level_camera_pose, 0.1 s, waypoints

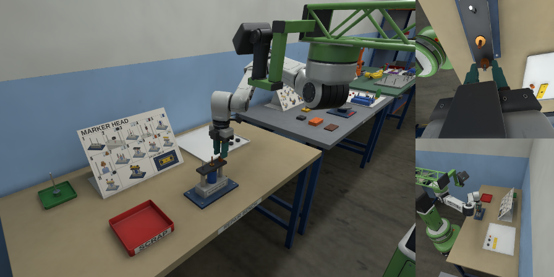R 53 513 880, 1 100 0, -68 1 73, 32. Base. Camera 1484, 0 45 89, 100 0 0
R513628470501600500432501573032 B500500500

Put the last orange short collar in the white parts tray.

R513634470500600500432500573032
